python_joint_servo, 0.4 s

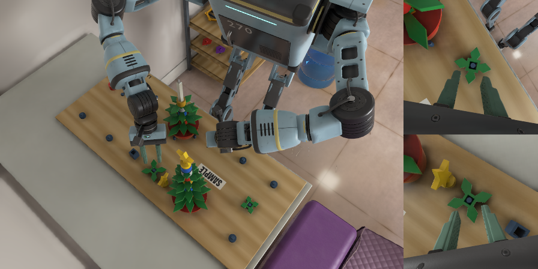R joints 123 25 -120 88 -96 41 33, 613 -99 60, 34 25 -91, 58 -82 -1, 35. L joints 121 25 -114 94 120 -63 91, 444 66 67, -33 -26 -91, -58 81 -1, 33. Torso joints 409. Base. Camera 924 277 1007, -43 -26 -86, -51 86 -1
right.servo_j([2.152, 0.444, -2.098, 1.531, -1.676, 0.716, 0.567])
right.gripper.move(0.035)
left.servo_j([2.111, 0.440, -1.998, 1.639, 2.091, -1.104, 1.596])
left.gripper.move(0.033)
torso.move(0.409)
base.move(0.000, 0.000, 0.000)

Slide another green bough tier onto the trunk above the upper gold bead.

right.servo_j([2.107, 0.429, -2.119, 1.505, -1.716, 0.676, 0.586])
left.servo_j([2.112, 0.440, -1.998, 1.640, 2.090, -1.103, 1.596])
